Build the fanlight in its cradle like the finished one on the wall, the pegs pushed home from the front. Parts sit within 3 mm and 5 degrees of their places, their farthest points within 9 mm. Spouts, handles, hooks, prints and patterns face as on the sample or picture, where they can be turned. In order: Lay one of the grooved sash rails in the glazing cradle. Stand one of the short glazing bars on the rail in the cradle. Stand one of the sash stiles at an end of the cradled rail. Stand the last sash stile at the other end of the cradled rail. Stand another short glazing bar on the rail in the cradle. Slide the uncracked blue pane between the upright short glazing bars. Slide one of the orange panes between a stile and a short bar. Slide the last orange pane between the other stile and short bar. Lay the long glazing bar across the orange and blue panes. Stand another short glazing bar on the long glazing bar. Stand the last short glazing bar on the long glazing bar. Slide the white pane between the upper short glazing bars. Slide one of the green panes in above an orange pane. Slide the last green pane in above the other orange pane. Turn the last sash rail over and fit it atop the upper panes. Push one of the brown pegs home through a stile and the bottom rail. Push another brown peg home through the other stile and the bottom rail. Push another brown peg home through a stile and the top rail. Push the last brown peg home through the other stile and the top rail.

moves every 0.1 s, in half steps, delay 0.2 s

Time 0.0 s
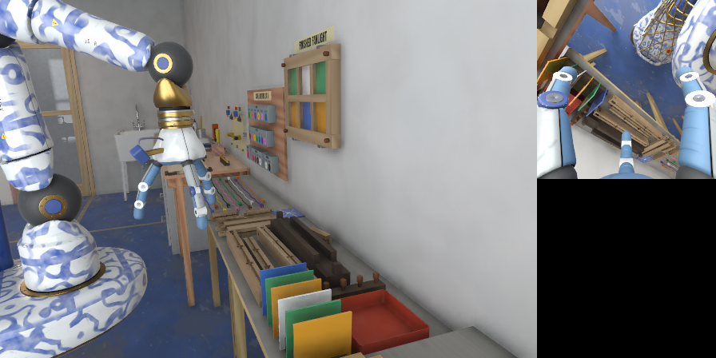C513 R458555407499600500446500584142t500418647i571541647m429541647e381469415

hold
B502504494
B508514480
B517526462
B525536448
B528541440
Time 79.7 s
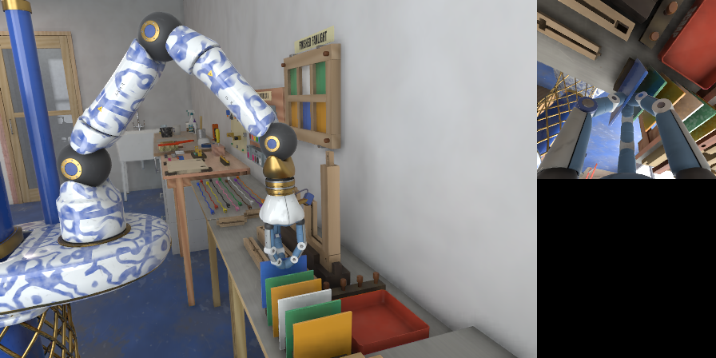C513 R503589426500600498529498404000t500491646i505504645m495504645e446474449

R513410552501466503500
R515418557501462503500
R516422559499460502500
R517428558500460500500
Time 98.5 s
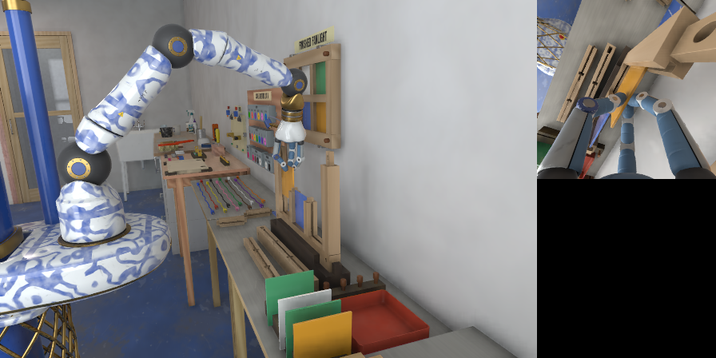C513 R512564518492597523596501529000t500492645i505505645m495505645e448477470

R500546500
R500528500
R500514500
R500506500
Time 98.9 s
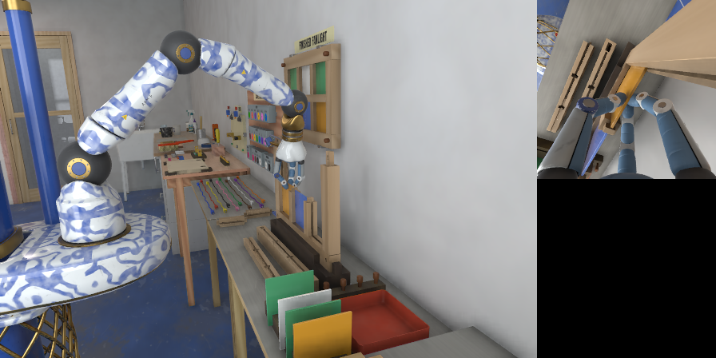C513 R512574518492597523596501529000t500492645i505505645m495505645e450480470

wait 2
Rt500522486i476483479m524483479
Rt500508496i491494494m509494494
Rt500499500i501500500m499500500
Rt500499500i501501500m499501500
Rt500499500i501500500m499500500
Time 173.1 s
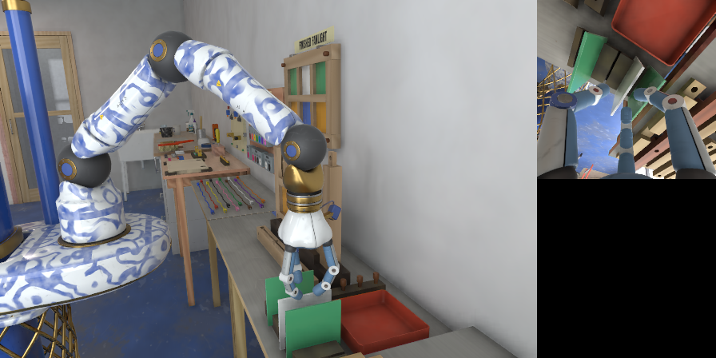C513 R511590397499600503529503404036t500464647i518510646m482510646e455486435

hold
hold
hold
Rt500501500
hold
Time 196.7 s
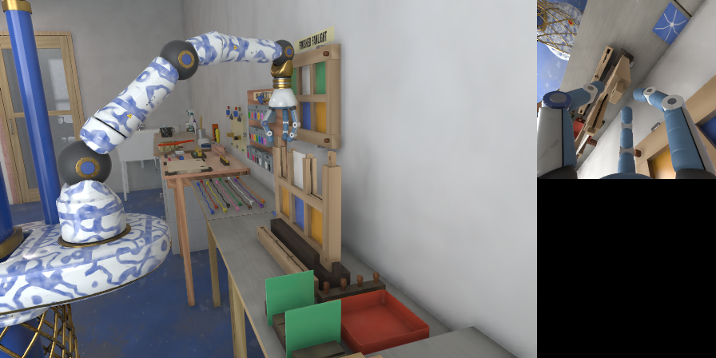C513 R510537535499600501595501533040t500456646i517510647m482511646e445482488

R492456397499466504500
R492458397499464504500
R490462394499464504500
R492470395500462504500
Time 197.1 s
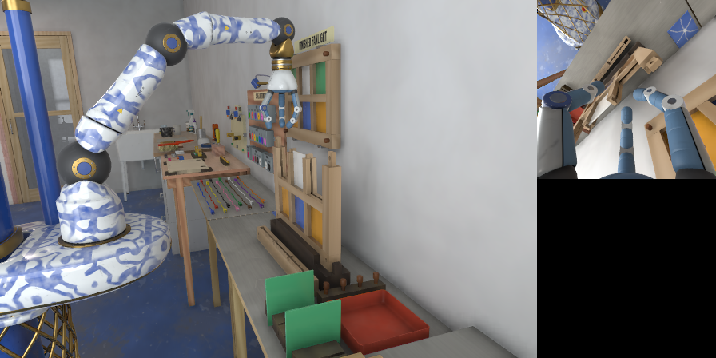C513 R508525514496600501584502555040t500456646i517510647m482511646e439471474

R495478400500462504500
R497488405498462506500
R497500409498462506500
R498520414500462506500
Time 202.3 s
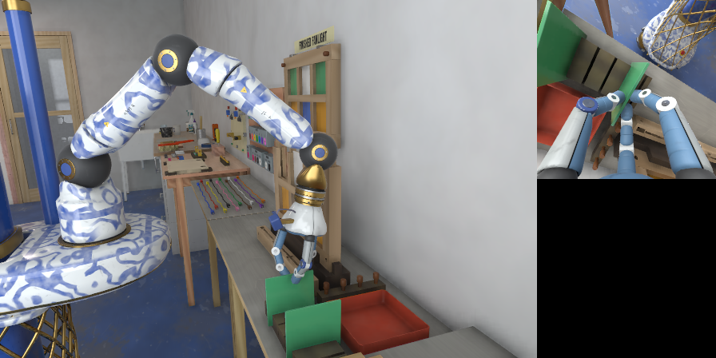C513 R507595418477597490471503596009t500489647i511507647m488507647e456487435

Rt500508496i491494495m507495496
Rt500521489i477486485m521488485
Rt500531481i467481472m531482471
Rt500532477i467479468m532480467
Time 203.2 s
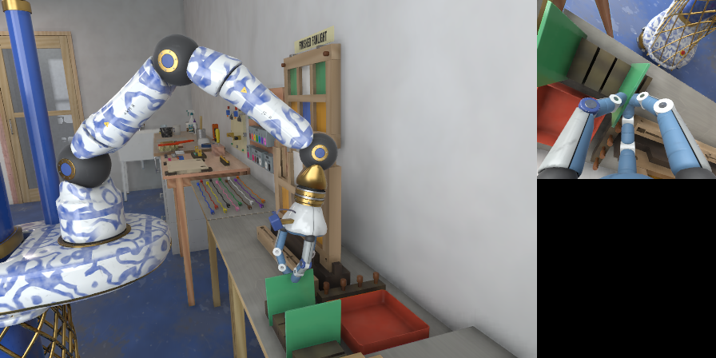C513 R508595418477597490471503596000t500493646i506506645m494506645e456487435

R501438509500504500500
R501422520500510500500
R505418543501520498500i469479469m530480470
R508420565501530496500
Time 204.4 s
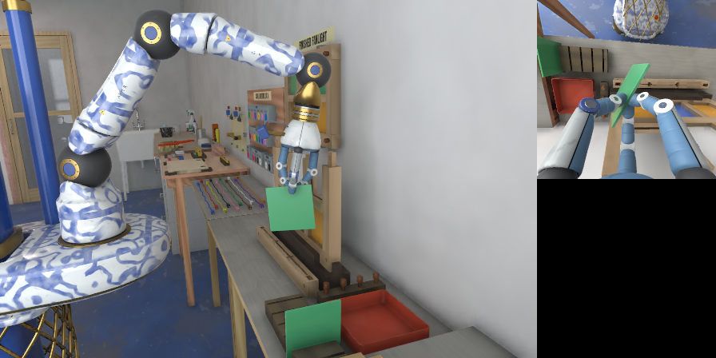C513 R510554447480598501519503598000t500493646i505507645m494507645e444473448

R496416569504534500500
R493416566504534500500
R493418570504536501500
R495422575503536503500
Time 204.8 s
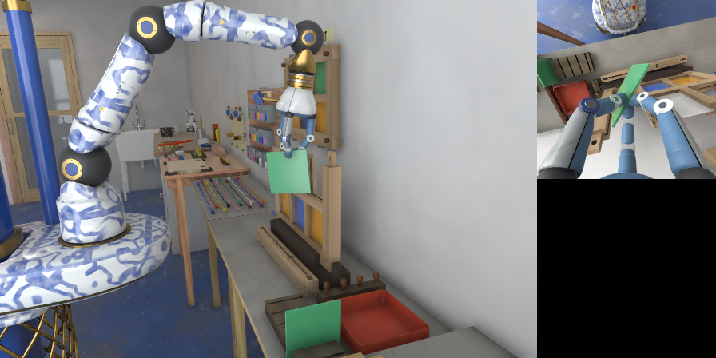C513 R510537463483598507544501590000t500493646i505507645m494507645e440469453

R499434578505536504500
R500446581505536504500
R503460584505536504500
R506468588505538504500
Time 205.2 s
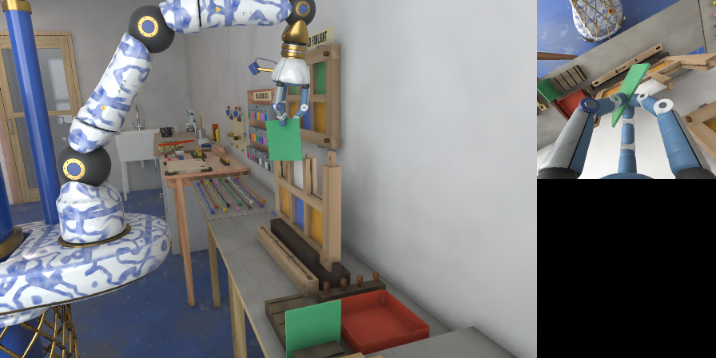C513 R509521479484598514566500575000t500493646i505507645m494507645e439469458

R510478589505538504500
R511484590507538505500
R512494588507536505500
R514504584505534504500
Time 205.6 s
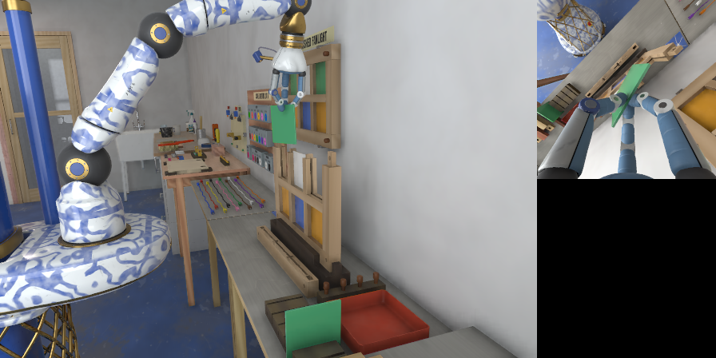C513 R510514497486597520584501554000t500493646i505507645m494507645e442472465

R511520562506524502500
R506530536504516501500
R501522513
R500510504
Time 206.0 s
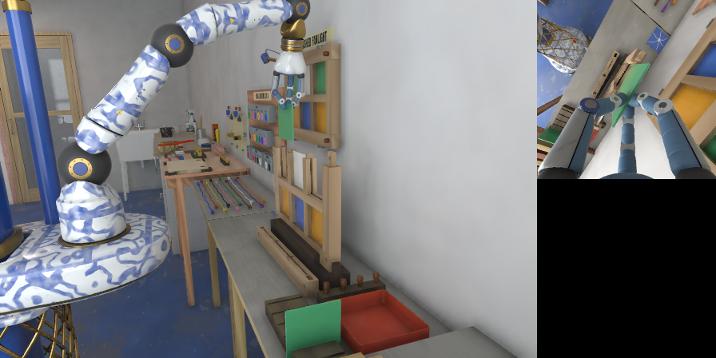C513 R512515515489596526594502534000t500493646i505507645m494507645e445476471

hold
hold
hold
R499500497504500500500
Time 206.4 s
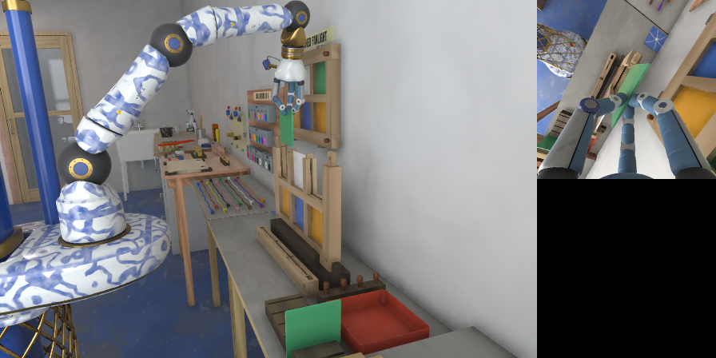C513 R513518517490596527595502531000t500493646i505507645m494507645e445475472

R499502497506500500500
R499506497
R500512500502498501500
R497514501
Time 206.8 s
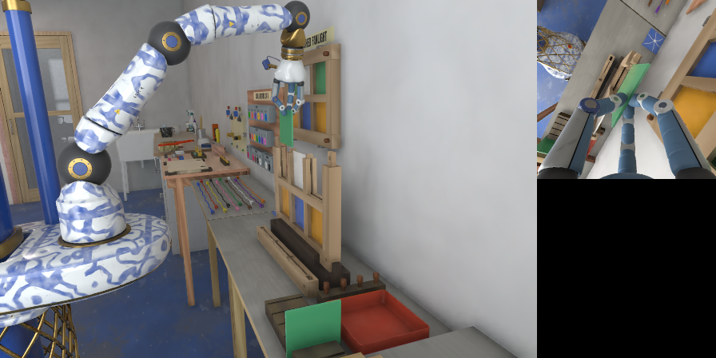C513 R513519516490595530595501531000t500493646i505507645m494507645e444474470

R498514499
R500510500
R500506500
hold
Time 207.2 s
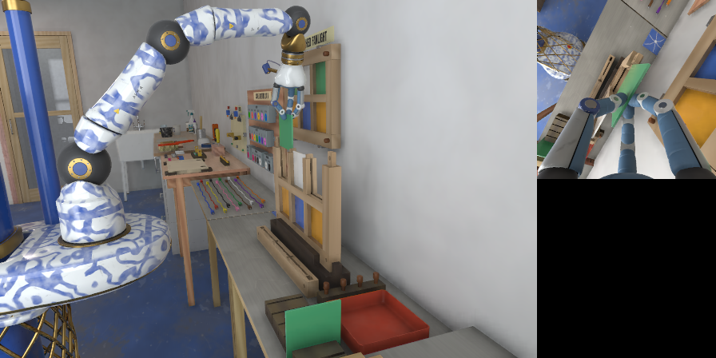C513 R512522517489595530595501531000t500493646i505507645m494507645e444474470

hold
hold
R499500497
R500498496
R500498496
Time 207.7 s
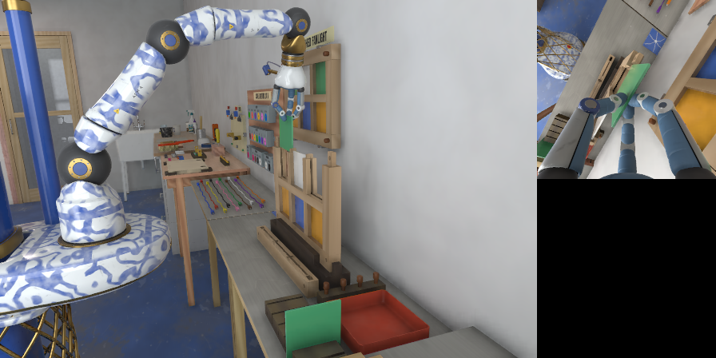C513 R512522516489595530595501531000t500493646i505507645m494507645e443474470

hold
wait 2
R500502500
R499504502497500501500
R500506504496500500500
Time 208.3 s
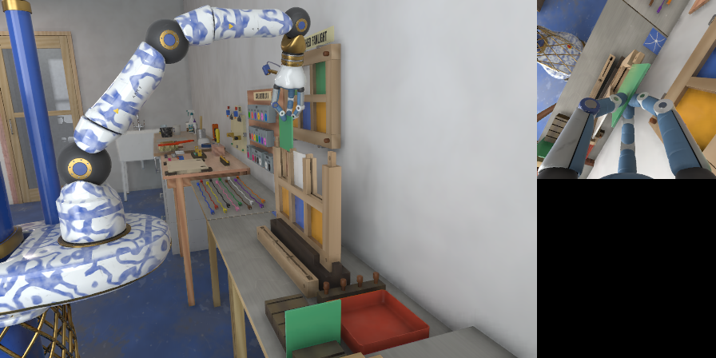C513 R512522516489595530595501531000t500493646i505507645m494507645e443473470

R500506504494500498500
R499504504496500499500
R499502502
hold
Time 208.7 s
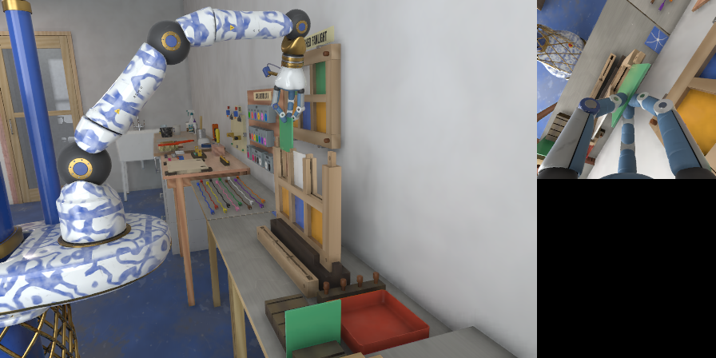C513 R512524517489596527595502531000t500493646i505507645m494507645e443474471

R500500500
hold
hold
R500516500t500529479i470478469m530479470
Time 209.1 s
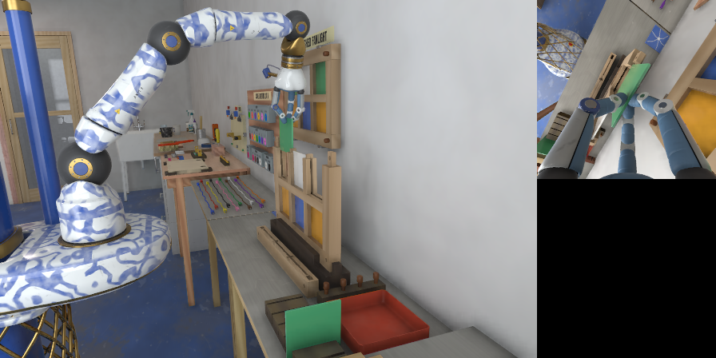C513 R512524517489596527595502531000t500493646i505507645m494507645e443474471

R499538502498500499500
R499558502
R499570502498502499500
R499570502
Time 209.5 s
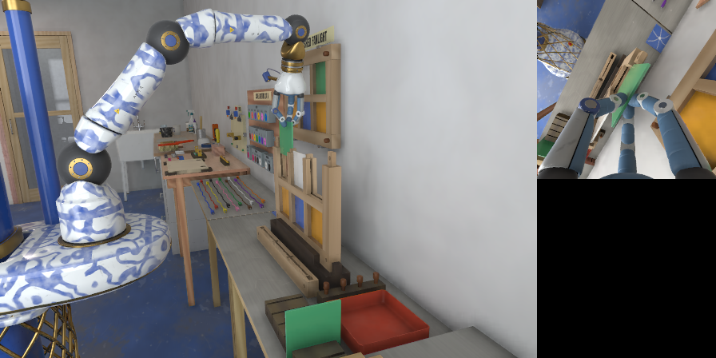C513 R512528517489596526595502531000t500493646i506507645m494507645e443474471

R499562502499500497500
R499544502
R499526502
R499514502
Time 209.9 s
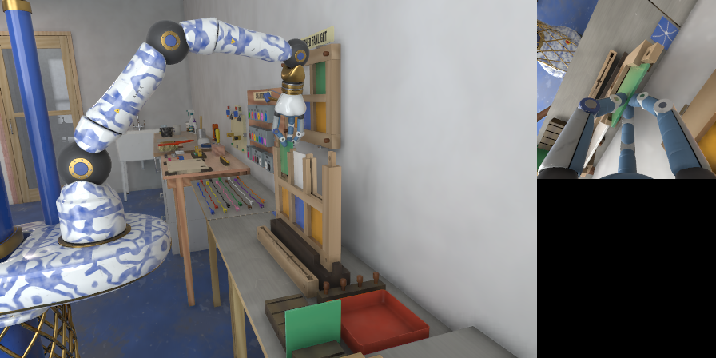C513 R512543517490596525595502531000t500493646i505507645m494507645e443474471

R499506502
hold
R500502500
hold
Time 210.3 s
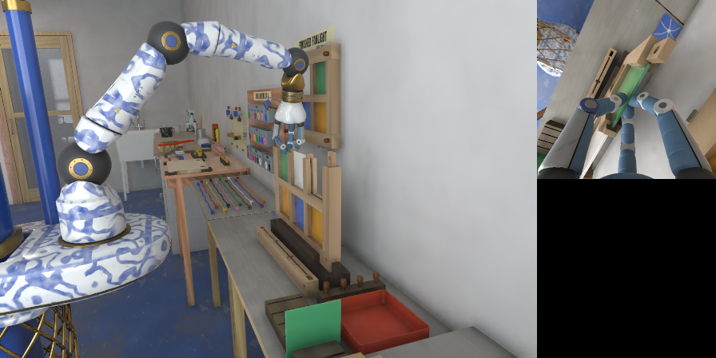C513 R512546518491596525595501531000t500493646i505507645m494507645e443474471

hold
R499504502
R499508504
R500508506
R502506507
R504506508
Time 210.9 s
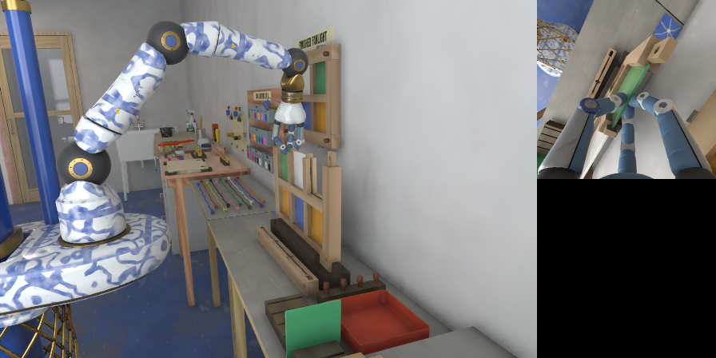C513 R512547518491596525595501531000t500493646i505507645m494507645e443474472

R501506509
hold
R500506506
hold
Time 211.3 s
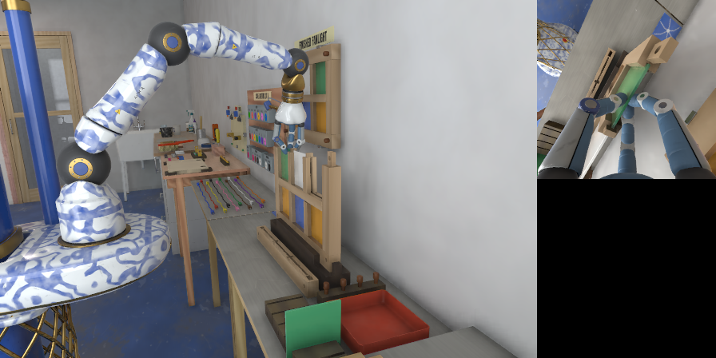C513 R512547519491596525595501531000t500493646i505507645m494506645e444475472

hold
hold
Rt500523485i476482479m524483479
Rt500508496i491493494m509494494
Rt500499500i500501500m499500500
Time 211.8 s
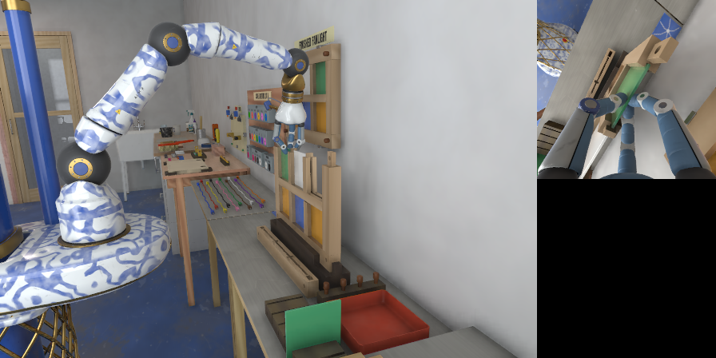C513 R513547519491596525595501531000t500493646i506507645m494506645e444475472

Rt500499500i501501500m499501500
Rt500499500i501500500m499501500
Rt500498500i502500500m499500500
Rt500493500i506502500m495502500
Rt500492500i509502501m492502501
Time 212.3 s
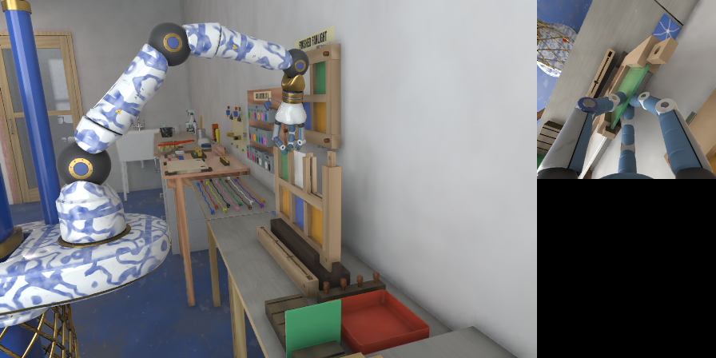C513 R512547519491596525595501531005t500490646i507508645m492508645e444475472

Rt500493500m493501501
Rt500497500i504500501m497500501
R500496500i501499501
R501480498t500501500
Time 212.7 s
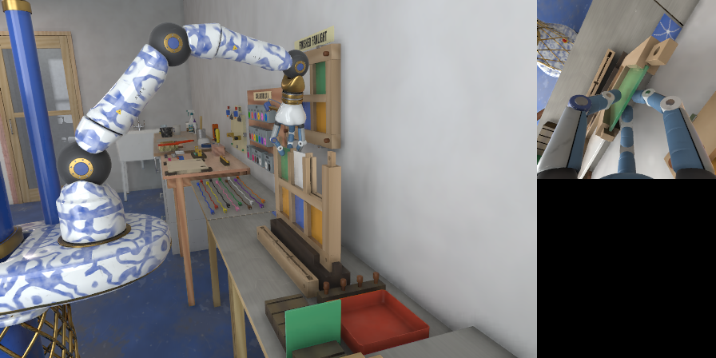C513 R512548520490596525595501531019t500482646i515510646m485509646e444475472

R498462493
R499446470498496495500
R499436444498490489500
R498436420497484484500m499500500
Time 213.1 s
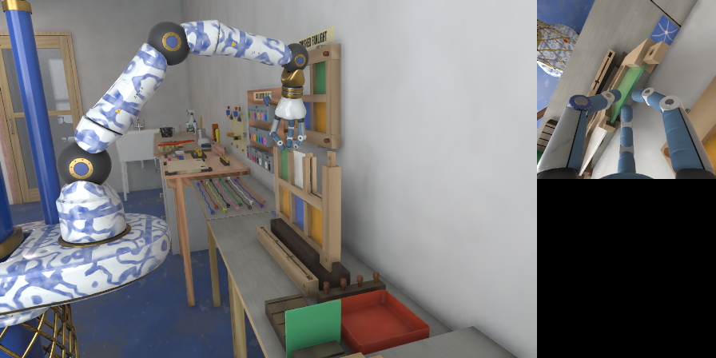C513 R512542518491596525595501531019t500483646i515509647m485509646e443474472

R495442404496482482500
R496450396494480481500
R497454394492478482500
R497462392492476482500
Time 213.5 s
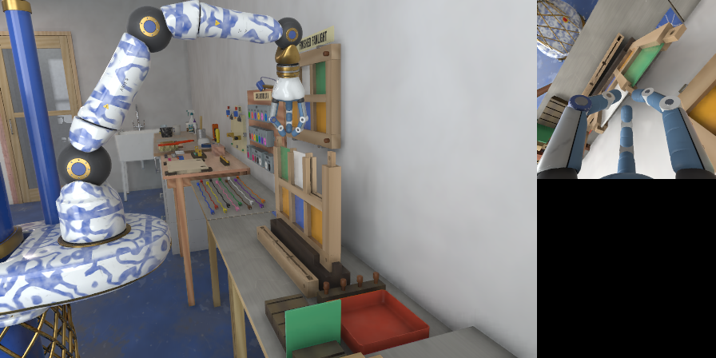C513 R512529501500597523590490542019t500483646i515509647m485509646e435467465

R497470392492476482500
R496480390492474482500
R497494388492472482500
R497512388490468481500
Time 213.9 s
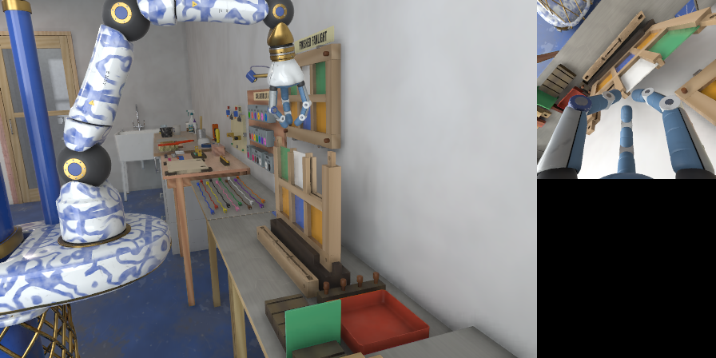C513 R512522475511598519577479560019t500483646i515509647m485509646e424461456

R497528392489468483500
R498544397488466487500
R498558403489466489500
R497568409488466491500
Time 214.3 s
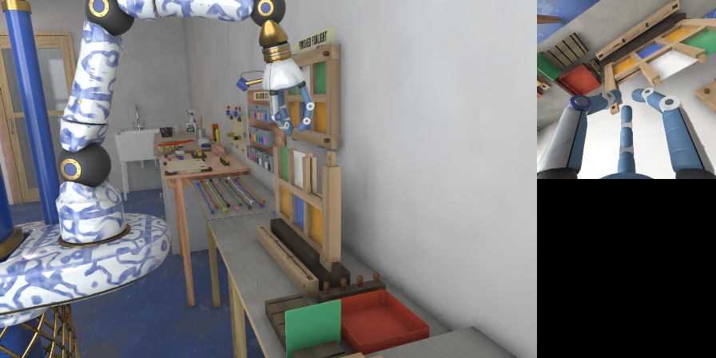C513 R512527452519597516558475578019t500483646i515509647m485509646e420460451

R497572411488466491500
R498576414488466493500
R499578416489468494500
R498580418489468494500
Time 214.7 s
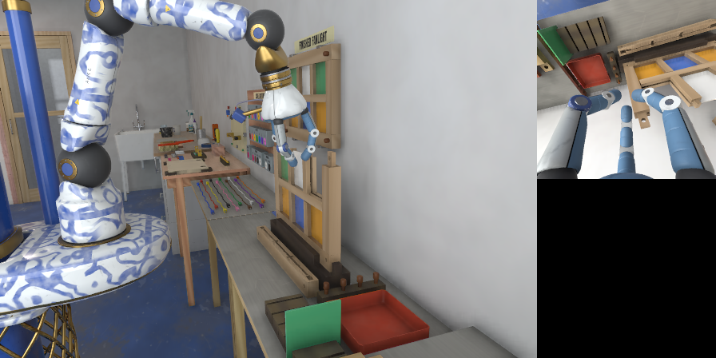C513 R512542432521597515535479591019t500483646i515509647m485509646e423461446

R498582418489466494500
R500582421489466494500
R499582423489468496500
R499584423489466496500
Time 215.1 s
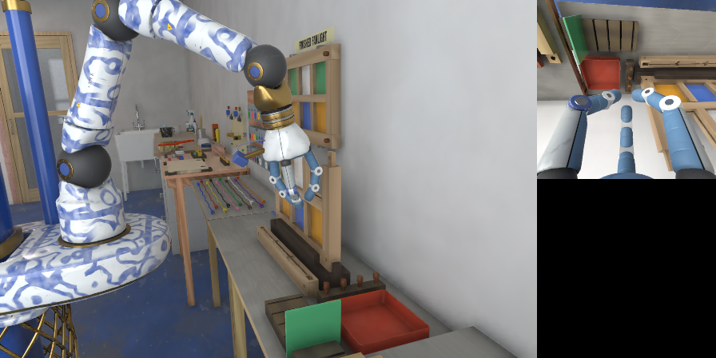C513 R512558417521597514514483598019t500483646i515509647m485509646e428464440

R498582425489466496500
R498584425489468496500
R498580431489470496500
R500566442491474495500
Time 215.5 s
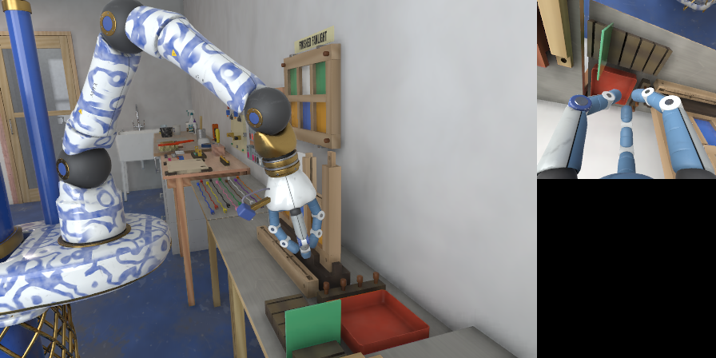C513 R511576401520597512489490599019t500483646i515509647m485509646e436472429

R499550457493480497500
R499528474494490498500
R500514489498496499500
hold
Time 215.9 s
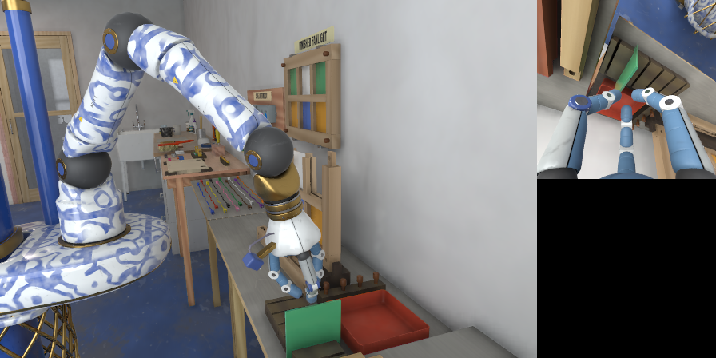C513 R511589389521597511471496596019t500483646i515509647m485509646e441481418

hold
hold
R500510500498500499500
R500522500496500499500
R500526500
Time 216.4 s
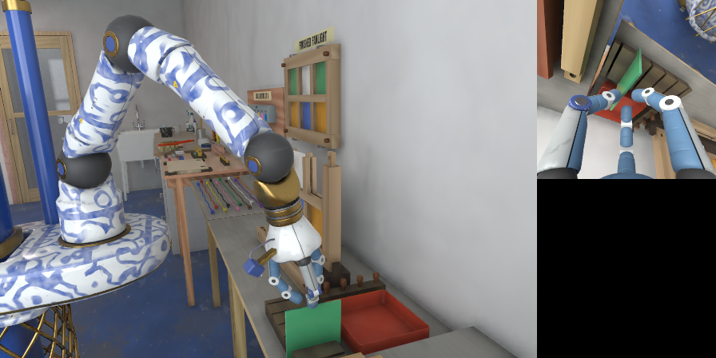C513 R511590389521597511471496596019t500483646i515509647m485509646e441481417

R500522500
R500514500
hold
hold
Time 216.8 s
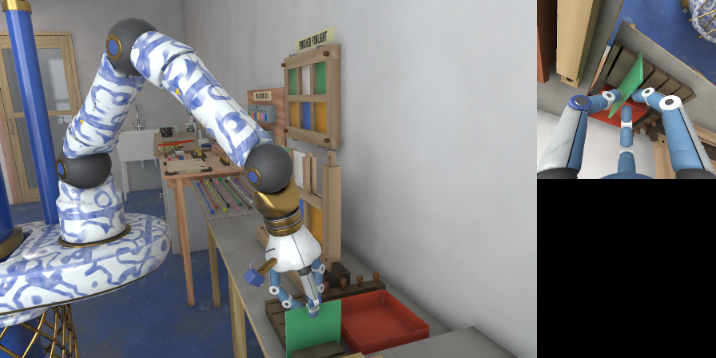C513 R511594389521597509471497596019t500483646i515509647m485509646e443483416

hold
Rt500504500i496497500m504498500
hold
Rt500505500i495497500m504498500
Rt500505500i495497500m504497500
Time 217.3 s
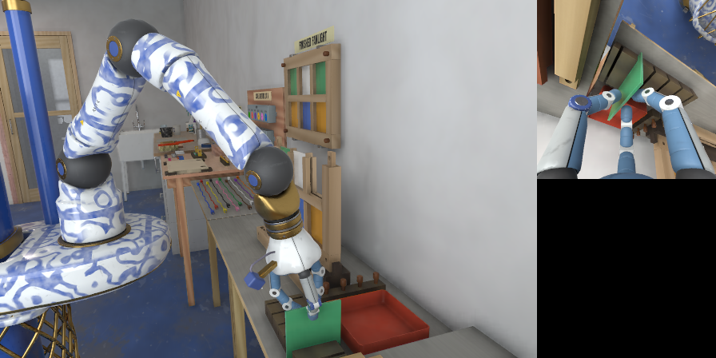C513 R511595389521597509471498596016t500485646i514508647m486508646e443483416

Ri495497500m504497500
Rt500499500i499499499m504497500
Rm505497500
Ri500500499m505497499
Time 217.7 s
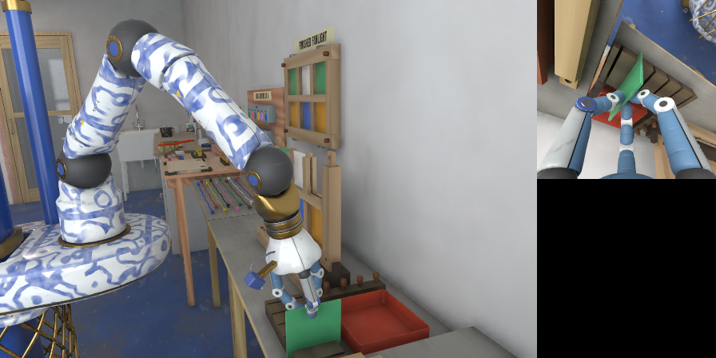C513 R511595389521597509471498596007t500488647i510506648m489506647e443483416

Rt500508497i491495496m507496496
Rt500520490i478487485m520488485
Rt500529481i468481471m530482471
Rt500530479i467480468m532480468
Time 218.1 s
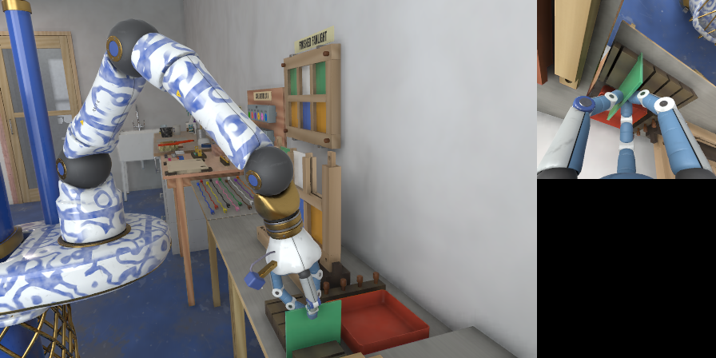C513 R511595389521597509471498596005t500487647i509505646m493504647e443483416

hold
R501498498
hold
Rm532480468
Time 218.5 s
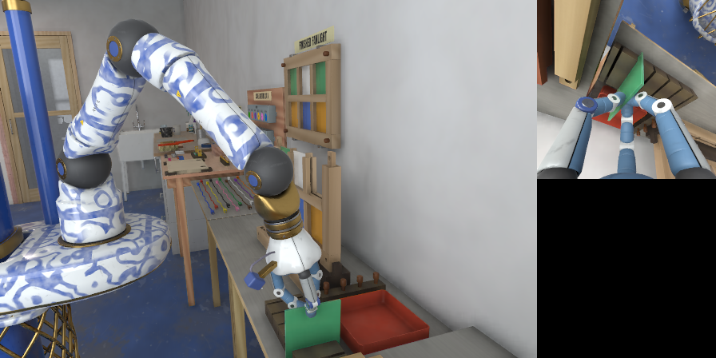C513 R511595389521597509471498596000t500490646i505504645m495504645e443484416

Rt500528480
hold
Ri468480468
R500490500
R500472500
R497448503500502500500
R491426507500506500500
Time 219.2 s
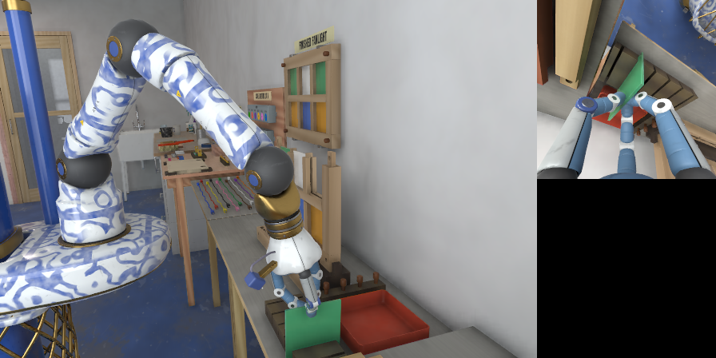C513 R511594389521597509471497596000t500490646i505504645m495504645e442482417

R480412520499512502500
R464408534499522504500
R454408545500530504500
R450410548500534504500
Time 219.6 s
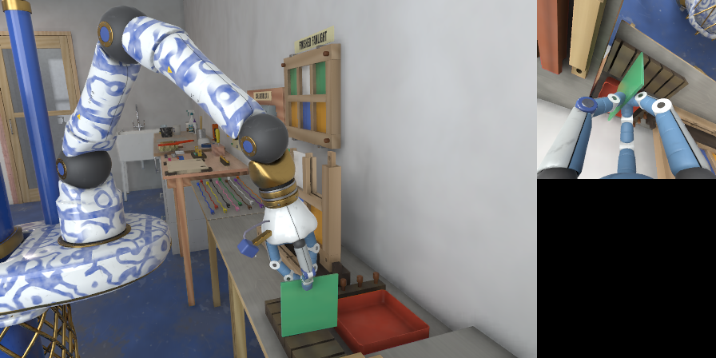C513 R509580390522597508475498597000t500490646i505504645m495504645e437476422

R454412549500536506500
R456410554500538506500
R460412556500538504500
R464412557500540504500
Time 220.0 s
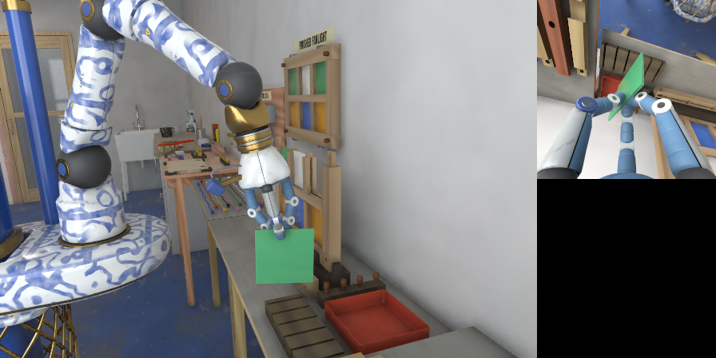C513 R500561400520598502499498600000t500490646i505504645m495504645e424463436

R473416560500540504500
R481422563499538504500
R491426565499538504500
R503434565499538502500
